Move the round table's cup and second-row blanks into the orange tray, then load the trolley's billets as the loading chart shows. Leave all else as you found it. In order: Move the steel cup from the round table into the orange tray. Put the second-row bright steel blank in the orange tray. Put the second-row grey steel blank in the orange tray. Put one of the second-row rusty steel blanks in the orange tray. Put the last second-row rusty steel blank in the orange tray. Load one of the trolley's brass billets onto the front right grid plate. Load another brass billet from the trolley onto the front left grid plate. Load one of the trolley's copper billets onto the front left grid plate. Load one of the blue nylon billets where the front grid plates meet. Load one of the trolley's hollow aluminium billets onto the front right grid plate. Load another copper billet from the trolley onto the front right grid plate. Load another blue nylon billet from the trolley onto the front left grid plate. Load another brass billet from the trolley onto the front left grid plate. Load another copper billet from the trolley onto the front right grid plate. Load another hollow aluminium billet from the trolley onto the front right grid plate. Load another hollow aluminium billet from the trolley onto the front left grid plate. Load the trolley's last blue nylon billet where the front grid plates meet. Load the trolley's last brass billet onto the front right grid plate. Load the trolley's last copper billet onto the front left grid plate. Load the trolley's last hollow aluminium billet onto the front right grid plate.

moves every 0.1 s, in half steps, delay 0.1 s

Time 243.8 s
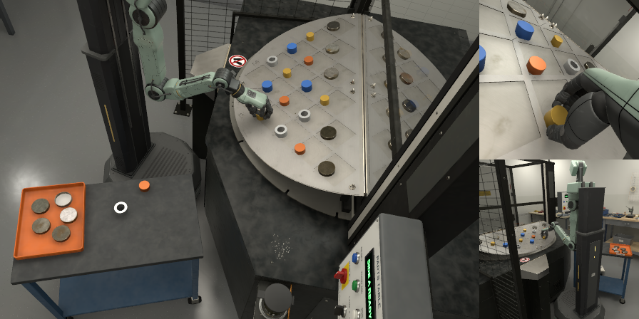C555 R561848556527596495594473478031t520531648i531581650m507581650r487552567e445843584

Ri500501500m500501500
R499502501
R499502501t500500499i499500500m500500499
R497498500t500499500i499500500m500500499
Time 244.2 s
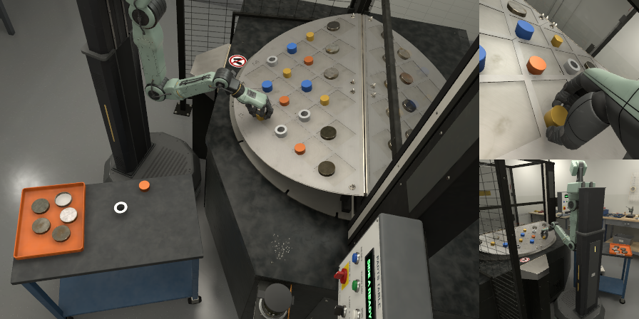C555 R561848556526596495594474478035t520529648i531584651m507583650r487552567e445843583

R491480503t500495500i500504500m500504500r500500501
R484456501t500492500i500508499m500508499r500498505
R471432487501504501500t500491500i500511498m501512499r500496508
R458424468503510503500t500490500i500511499m501512499r500497508
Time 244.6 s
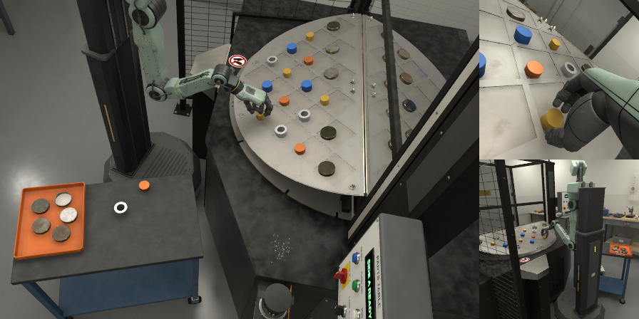C555 R557840555526597495594474477050t520522648i531592650m507591649r487550572e447843583

R452452433503520506500t500491500i500509500m501509500r500499507
R451490400504526507500i500504501m500504501r500500505
R449508387506530506500
R444514387504532507500
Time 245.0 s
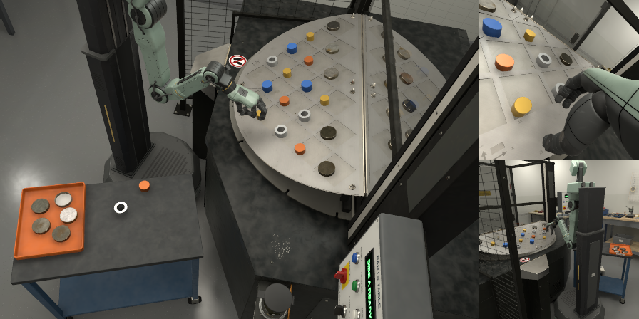C555 R546834536522597495589478460067t520514648i531600650m508600650r487549579e450843580

R438520393504530507500
R434526397503528506500
R425530403501528507500
R419536408501526507500
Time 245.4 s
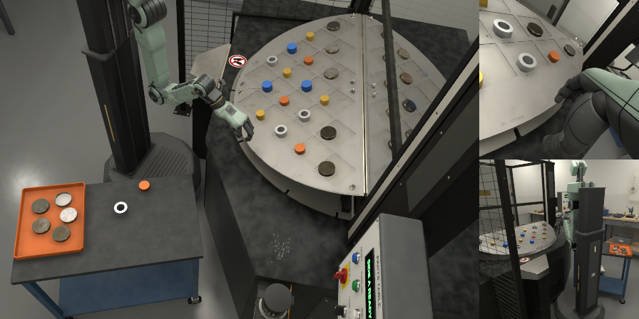C555 R531839513516598494579483441067t520514648i531599650m508600650r487549579e448843578

R415542415503524506500
R411544422501522504500
R411546425501522504500
R409546426501522507500
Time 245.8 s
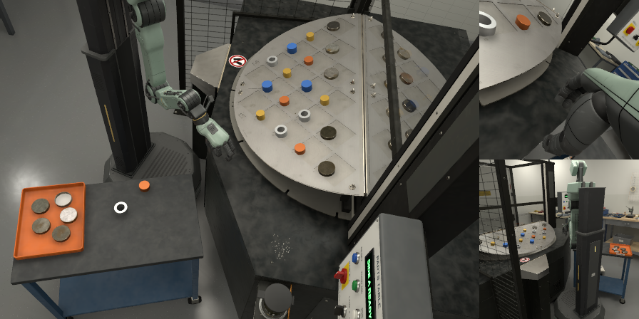C555 R512849496513599495568487428067t520514648i531599650m508600650r487549579e444843580

R406548429501522507500
R402546436503522506500
R395544449503524506500
R389542463503526506500
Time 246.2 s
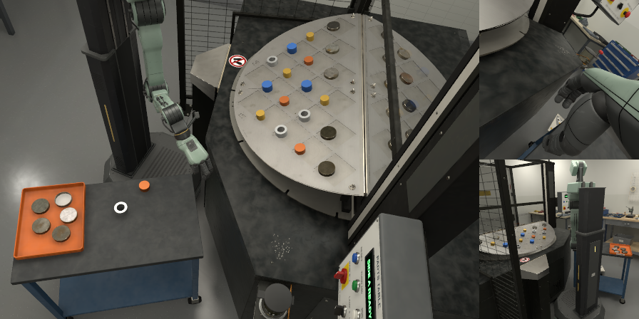C555 R490858482509600496556492418067t520514648i531599650m508600650r487549579e443843580

R383540480503526506500
R381538492501526507500
R380536502503526509500
R378536509504524507500
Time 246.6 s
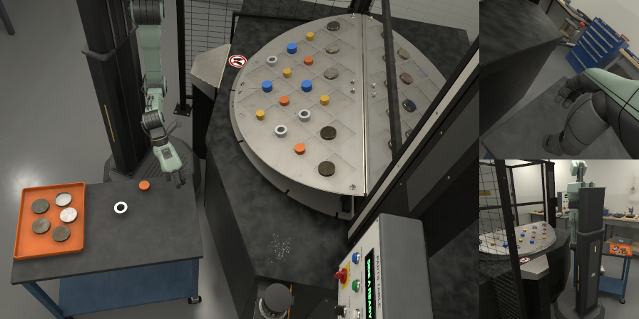C555 R464867480505600497539495408067t520514648i531599650m508600650r487549579e441843587

R380534511504524507500
R388532511504524507500
R411524509504520507500
R435518507503514506500
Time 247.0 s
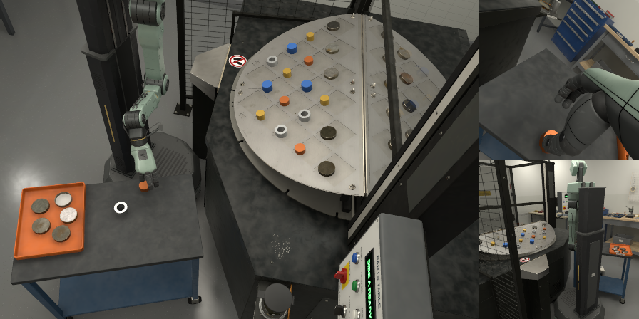C555 R441873482502600500524499403067t520514648i531599650m508600650r487549579e443843591

R465512504
hold
hold
hold
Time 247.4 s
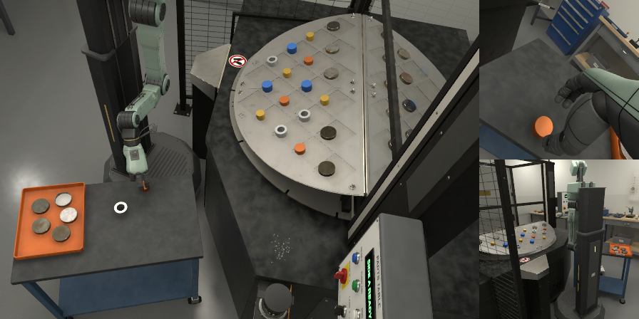C555 R436874483500600500521500402067t520514648i531599650m508600650r487549579e443843591

R500518500t500505501i500497500m500496500
R497538500t500507501i500495500m500495500
R497546500t500506500m500495500
R499546499500502500500t500504500i500495500m500495500
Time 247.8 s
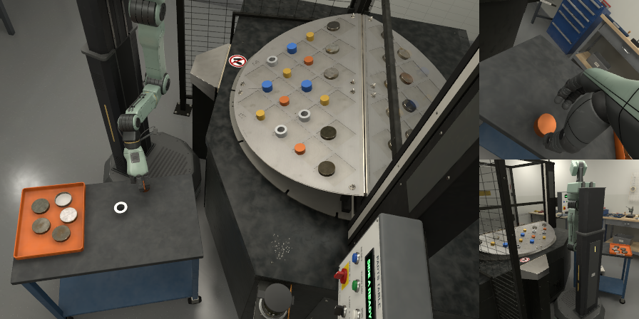C555 R436881483500600500521500402057t520519649i531595650m508595650r487549579e443843593

R499542499t500503500i500495500m500495500
R500538500t499503500i500495500m500495500
R500528500t499504500i500495500m500495500
R500518500t500504500i500494500m500495500
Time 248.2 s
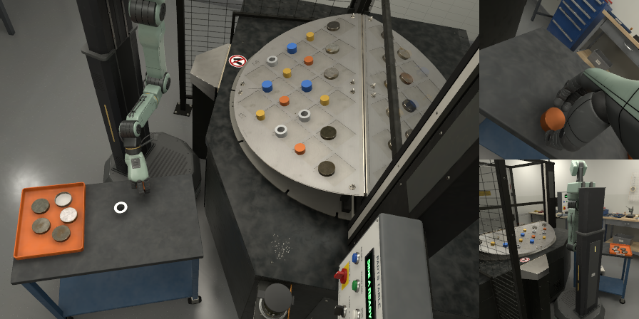C555 R436890482500600500520500402046t519523649i531589650m508588650r487549579e444843594

R499510501t500504500i500494500m500495500
Rt500504500i500494500m500495500
R501500501t500499500i500499500m500494500
Rt500507499i499495499m500496499
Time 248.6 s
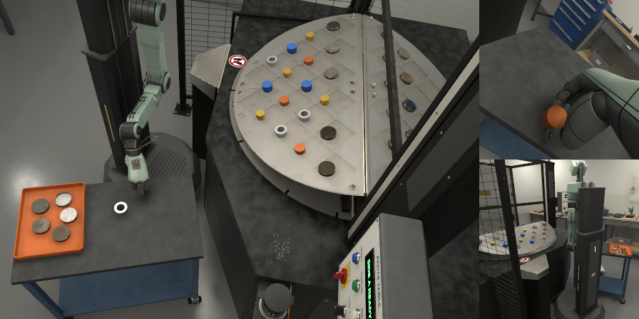C555 R435890482500600500520500402041t519525649i531585651m508584651r487549579e444843594

Rt502523494i499489497m500491496r500500497
Rt503530492i499487496m500489495
Rt503528493r500500496
Rt503528493i498486497m499487496r500500497
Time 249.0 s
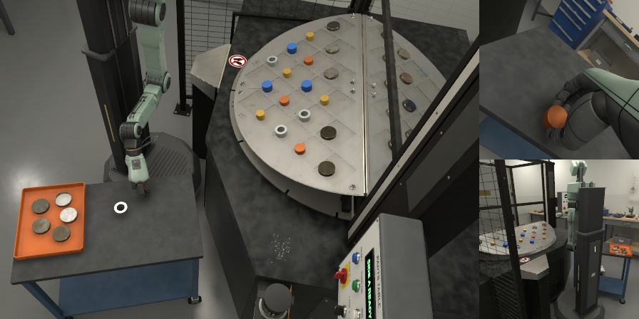C555 R436891483500600500520500402038t519527648i531584650m508583650r487549576e444843594

R500496500r500500497
R500478500r500500497
R501456499r500501497
R507426496499498501500t503531491i498483496m500486495r500501497
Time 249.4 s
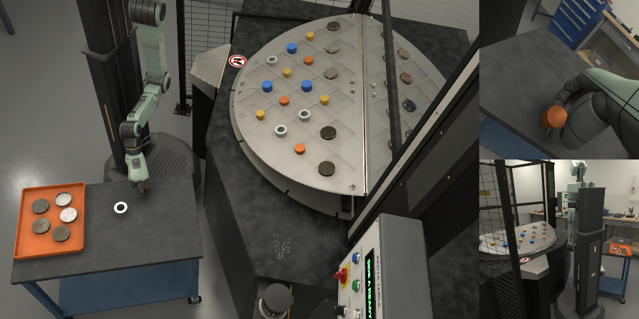C555 R436886483500600500520500402038t519527649i531584650m507583650r487549572e444843594

R520410495500494500500t503534489i498481495m500484494r500501497
R552426491499486499500t504538487i498479494m500482493r500501497
R585452484497478497500
R602470482497474497500r500501498
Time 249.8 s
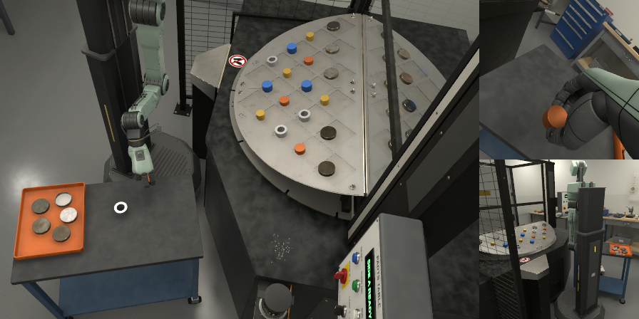C555 R447871481500600499530499405037t519528649i532584650m508583650r487550569e442843589

R606476480496474496500r500501499
R605476487496474496500
R603474495496474496500
R605470507494474494500
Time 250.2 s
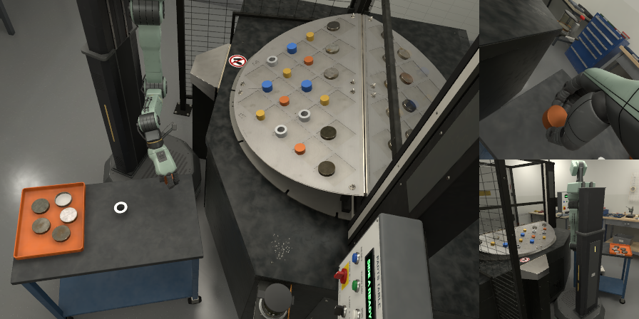C555 R470866478502600496548496412037t519528649i532584650m508583650r487551568e442843583

R603468520497476494500
R598464533497478494500
R593462544496480496500
R584460555497484497500
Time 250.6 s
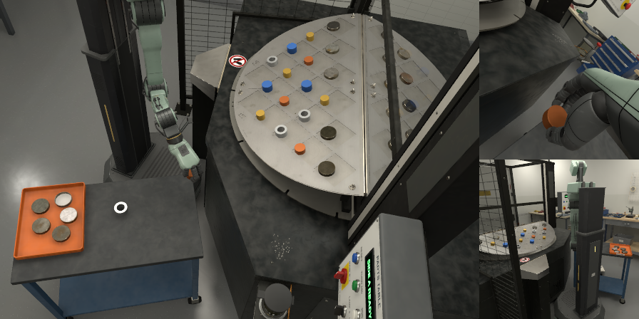C555 R492859484505600494562492422037t519528649i532584650m508583650r487551568e442843581

R580460562499486496500
R580460565499484496500
R578460566499484496500
R578458566499486496500
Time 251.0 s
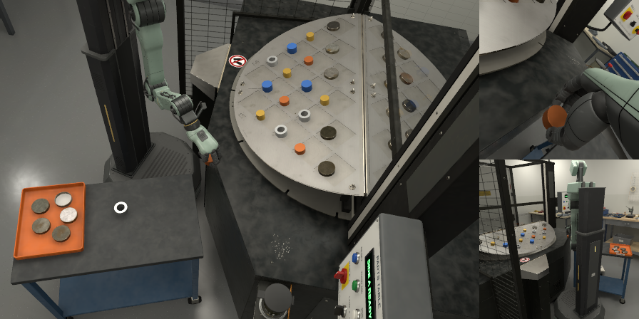C555 R509851498507599493570490429037t519528649i532584650m508583650r487551568e443843582

R577458568500486497500
R578460566500486497500
R578460566499484496500
R575460569497484497500
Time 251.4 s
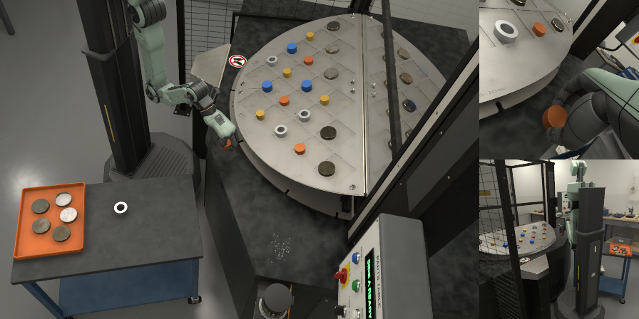C555 R528841515510599492578487438037t519528649i532584650m508583650r487551568e447843579

R571462573499484499500
R565466579500484497500
R561472586500484497500
R551480593499482496500
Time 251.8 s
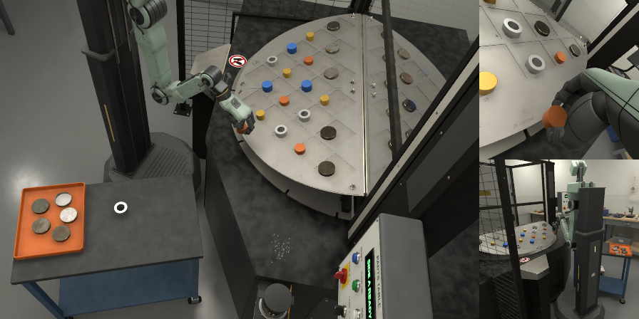C555 R541835530511599492583486447037t519528649i532584650m508583650r487551568e453842578

R542484598499482496500
R532488602500482497500
R527494605499482499500
R522498606499480499500t506537487i496479494
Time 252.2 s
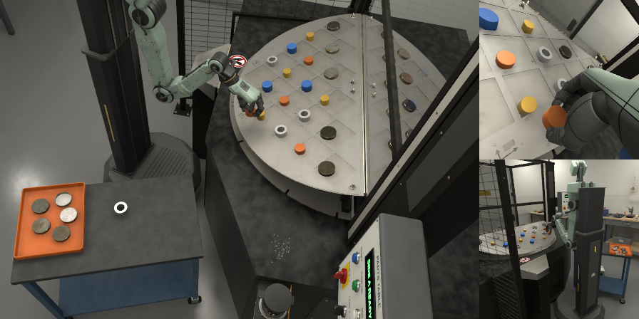C555 R549833553514599491590484459037t519528649i532584650m508583650r487551568e454842581

R521498605500480497500
R521496605499482496500
R521498605499482496500
R520500606499480499500
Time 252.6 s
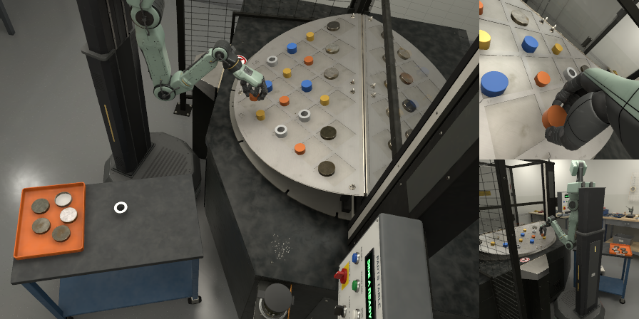C555 R554833576517598491594481472037t521528649i531584650m508583650r487551568e453843585

R515502608499478499500
R508504606500476497500t503537487m500483493
R500508606499472496500
R491514603497468497500
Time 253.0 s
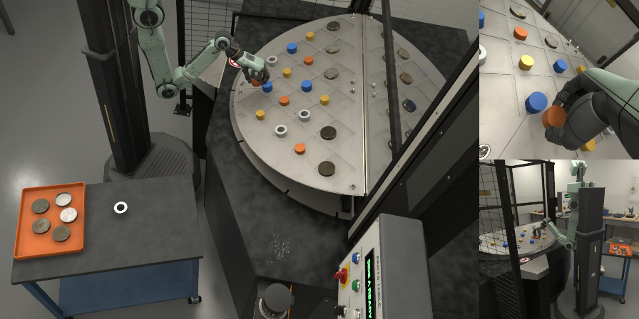C555 R556834600520598492597479490037t521528649i531584650m508582650r487551568e453842588

R486518603497466497500
R483520603497466497500
R481526599497466497500t502537487
R493548571497474497500
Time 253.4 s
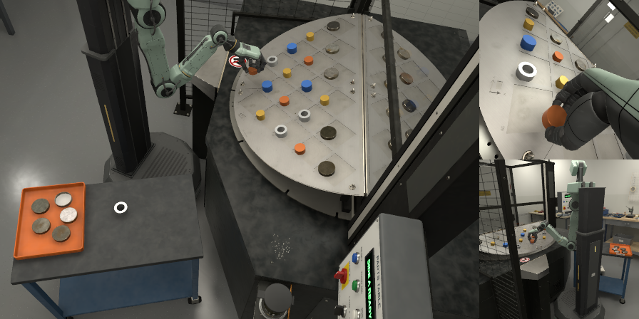C555 R553841625524597494596477518037t521527649i531584650m508582650r487551568e449843588

R505564540500484497500
R508560514
R506546500
R500530497
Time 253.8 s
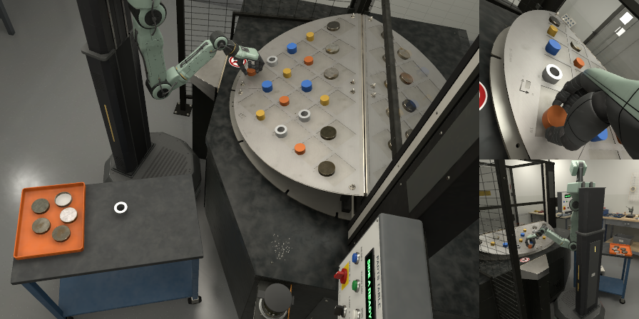C555 R554852629525597495595477522037t521527649i531584650m508583650r487551568e444843586

R493518498
R489508500
R487504501
hold
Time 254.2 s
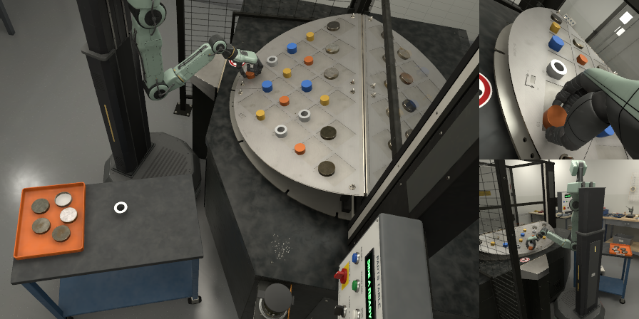C555 R553855628526596495594476522037t520528648i531585650m508583650r487551568e441843584

R493502501t502536488
hold
hold
R497502500t501519495i499489497m500491497
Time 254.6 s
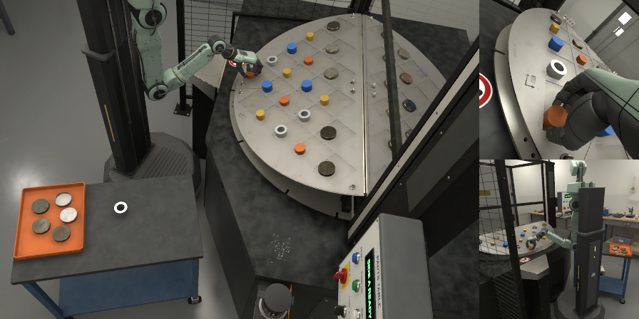C555 R553855629526596495594475522037t519528648i531585650m508584650r487551568e441843584

R499502499t501500500i500500501m500499500
Ri500501500m500501500
R499502501t500499500
Ri500500499
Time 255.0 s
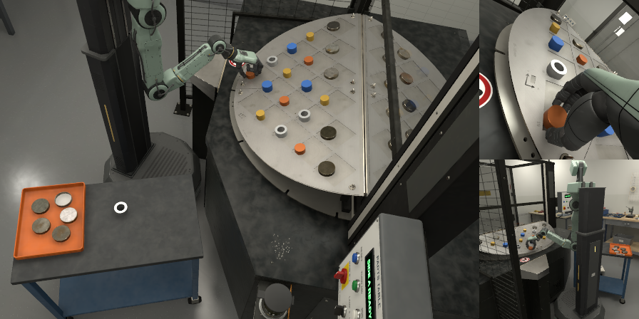C555 R553855629526596495595476522041t519526649i531587651m508586650r487551568e441843585

R497498500t500499500i500501500m500500499
R493480501t501495500i499504500m500504500r500500501
R486456500t501492500i499508500m500508500r500498506
R485428487500504500500t500490500i499510499m501512499r500499506
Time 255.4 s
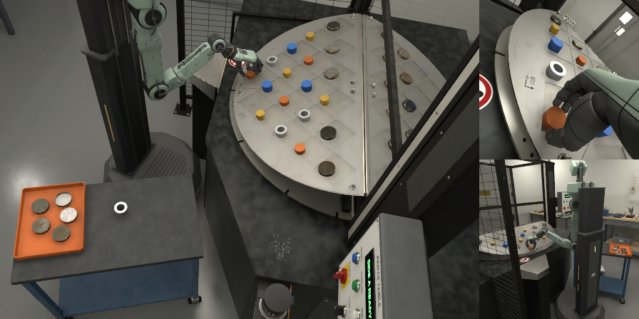C555 R551850629526597495595476522049t520522649i530591651m508590650r487551569e442843585

R489416466501512501500t500490500i500509499m501511499r500499506
R510438429503524503500t500490500i501509500m500510500r500499506
R530468399504534504500t500493500m500505500r500499505
R533482382504536504500i500503500r500499504
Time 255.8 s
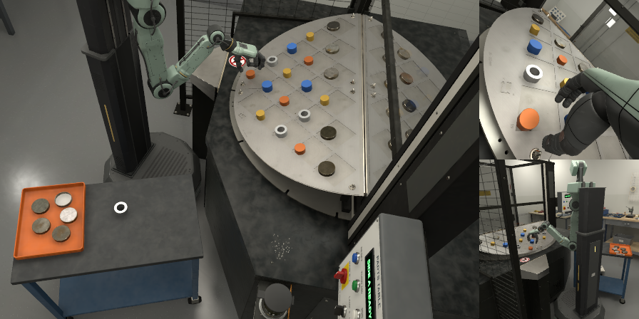C555 R553837615523597494597477506073t520511649i531603650m508603650r487549578e448843587

R526488375504534504500
R515492374503530503500
R502494373501528501500
R491496375501524501500
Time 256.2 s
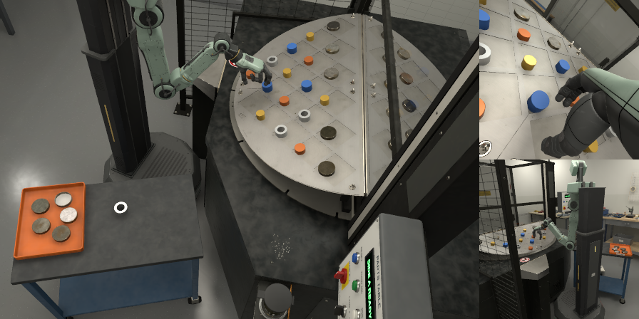C555 R556835587519598493596480483075t520509649i530603650m508603649r487548579e451843586

R484498374500522503500
R481500374500520503500
R481500374501520501500
R476502375500520500500
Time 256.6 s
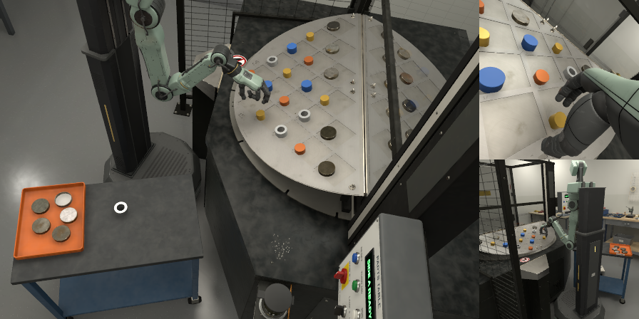C555 R552834560517598493593482468075t520509649i530603650m508603649r487548579e451843582

R471506378499520501500
R459510381500520503500
R451516386500520503500
R441522393500520503500
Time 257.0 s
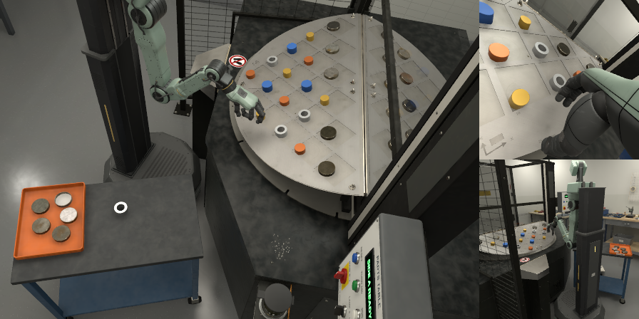C555 R543837534515599492588483455075t520509649i530603650m508603649r487548579e450843580

R431528400501518501500
R421534407501516501500
R415536412500516503500
R414538417500516503500
